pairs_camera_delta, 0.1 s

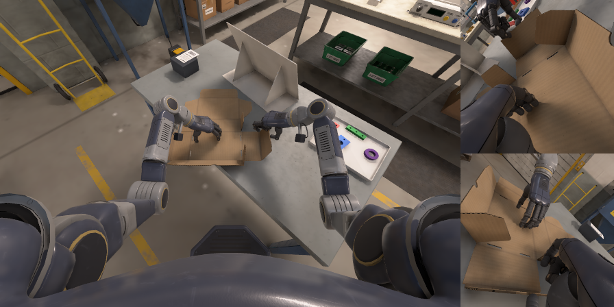R 144 -80 721, -17 43 89, -91 -42 3, 28, tips 17 18 106, 16 78 107, 6 44 74, -10 40 66, -21 39 60. L -103 -64 771, 1 47 88, -99 14 -7, 82, tips 15 1 125, 21 -96 125, 4 -95 125, -12 -96 122, -28 -97 106. Base. Head 0 60. Camera 1454, 0 -50 -87

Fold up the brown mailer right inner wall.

R: position x=-29 y=-3 z=-3 rotation rx=-0.3 ry=+0.2 rz=+0.1 grip=-1 thumb thumb_x=+1 thumb_y=+0 thumb_z=-1 index index_x=+0 index_y=+0 index_z=+0 middle middle_x=+0 middle_y=+0 middle_z=+0 ring ring_x=+0 ring_y=-1 ring_z=+0 little little_x=+0 little_y=+0 little_z=+0 | L: position x=+2 y=+12 z=+13 rotation rx=-1.0 ry=+0.6 rz=+0.0 grip=-15 thumb thumb_x=+3 thumb_y=-10 thumb_z=+1 index index_x=+0 index_y=+0 index_z=+0 middle middle_x=-1 middle_y=-9 middle_z=+1 ring ring_x=+0 ring_y=+0 ring_z=+0 little little_x=+0 little_y=+1 little_z=+0 | base forward=+0 left=+0 turn_left=+0.0
